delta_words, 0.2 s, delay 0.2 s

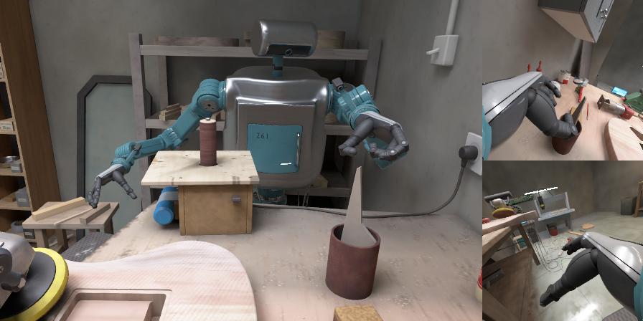R -384 454 957, 47 55 -69, -79 -8 -61, 96, tips 15 -12 123, 21 106 124, 4 106 125. L 227 185 579, -57 48 -67, -71 13 70, 26, tips 17 -18 107, 16 -75 108, 6 -43 74. Camera 1247, 1 32 95, 100 -2 0

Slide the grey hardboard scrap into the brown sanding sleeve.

R right 0 L right 15 up 39 away 45 tipaway 0 open 1t500500500i501500500m500500500
